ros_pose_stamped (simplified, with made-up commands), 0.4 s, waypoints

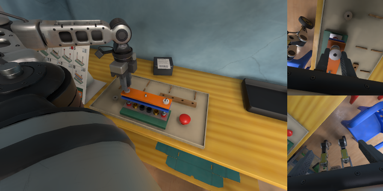R 393 -91 332, 0 0 -100, 0 -100 0, 110. L 283 439 160, 1 0 -100, 86 51 0, 27. Base. Head 53 45. Camera 89 65 508, 43 57 -70, 80 -60 0
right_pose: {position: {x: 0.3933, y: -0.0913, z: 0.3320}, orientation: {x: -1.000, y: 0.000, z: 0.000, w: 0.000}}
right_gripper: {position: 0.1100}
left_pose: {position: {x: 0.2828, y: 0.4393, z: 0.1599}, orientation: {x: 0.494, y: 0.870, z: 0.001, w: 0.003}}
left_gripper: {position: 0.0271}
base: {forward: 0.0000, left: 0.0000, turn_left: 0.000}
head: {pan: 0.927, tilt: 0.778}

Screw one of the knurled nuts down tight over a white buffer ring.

right_pose: {position: {x: 0.3933, y: -0.0912, z: 0.3317}, orientation: {x: -1.000, y: 0.000, z: 0.000, w: 0.000}}
left_pose: {position: {x: 0.2824, y: 0.4399, z: 0.1532}, orientation: {x: 0.721, y: 0.693, z: 0.001, w: 0.003}}
left_gripper: {position: 0.0173}
base: {forward: 0.0001, left: 0.0001, turn_left: 0.000}
